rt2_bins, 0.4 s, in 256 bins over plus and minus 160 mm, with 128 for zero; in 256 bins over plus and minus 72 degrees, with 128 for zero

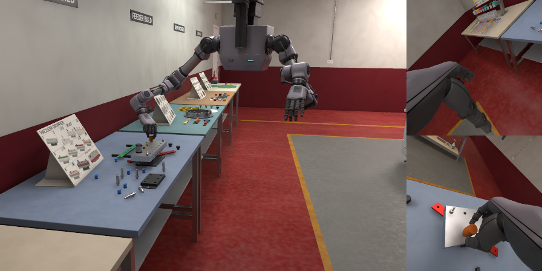R 369 -456 119, 1 -1 -100, 35 94 -1, 16, tips 15 25 124, 22 67 126, 5 43 74, -11 40 66, -27 37 59. L 498 375 335, 0 0 -100, -100 0 0, 96, tips 15 12 123, 26 -105 124, 5 -106 125, -16 -106 122, -40 -102 103. Base. Camera 2029 629 615, -89 -40 -24, -41 91 1

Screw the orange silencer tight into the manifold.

0 128 129 128 129 128 153 255 129 134 128 128 122 127 128 128 128 128 128 128 128 128 128 128 128 128 128 128 128 0 128 128 128 128 128 128 128 128 128 128 128 128 128 128 128 128 128 128
